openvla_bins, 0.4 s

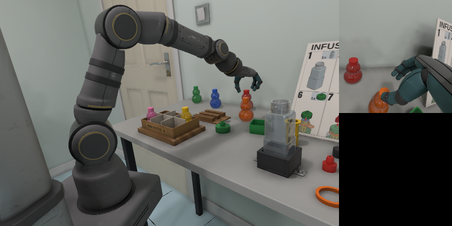R 284 -91 794, 21 68 70, 97 -21 -8, 39, tips 13 14 104, 18 64 105, 3 66 105. Base. Camera 314, -13 -95 -29

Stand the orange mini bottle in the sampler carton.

129 132 132 100 126 122 126 128 126 128 128 131 128 128 129 128 128 128 128
